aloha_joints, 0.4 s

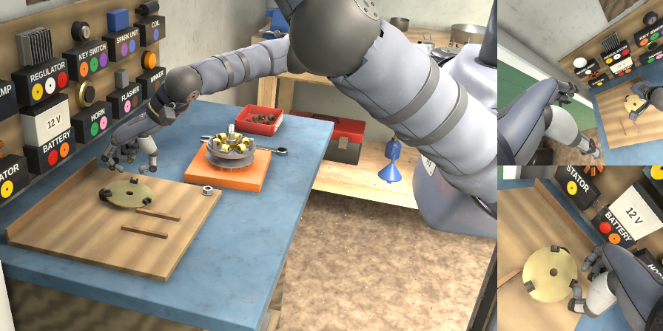R joints 90 14 -95 67 64 -60 51, 697 -14 45, 0 0 -100, 98 18 0, 16, tips 17 25 106, 17 69 108, 6 44 75, -10 41 66, -21 39 60. L joints 125 20 -75 65 -100 104 -132, 580 119 443, 0 0 -100, -100 -9 0, 96, tips 15 12 123, 21 -106 124, 4 -106 125, -13 -107 122, -28 -104 102. Torso joints 603. Base. Camera 331 877 570, 12 -88 -46, -98 -17 6
[2.184, 0.356, -1.315, 1.141, -1.738, 1.818, -2.310, 1.00, 0.015, 0.012, 0.123, 0.021, -0.106, 0.124, 0.004, -0.106, 0.125, -0.013, -0.107, 0.122, -0.028, -0.104, 0.102, 1.572, 0.239, -1.653, 1.167, 1.114, -1.042, 0.895, 0.17, 0.017, 0.025, 0.106, 0.017, 0.069, 0.108, 0.006, 0.044, 0.075, -0.010, 0.041, 0.066, -0.021, 0.039, 0.060, 0.603, 0.000, 0.000, 0.000]

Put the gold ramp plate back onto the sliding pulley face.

[2.182, 0.358, -1.315, 1.144, -1.738, 1.817, -2.309, 1.00, 0.015, 0.012, 0.123, 0.021, -0.106, 0.124, 0.004, -0.106, 0.125, -0.013, -0.107, 0.122, -0.028, -0.104, 0.102, 1.554, 0.291, -1.716, 1.300, 0.910, -0.965, 1.106, 0.17, 0.017, 0.025, 0.107, 0.017, 0.069, 0.108, 0.006, 0.044, 0.075, -0.010, 0.040, 0.066, -0.021, 0.039, 0.059, 0.604, 0.000, 0.000, 0.000]
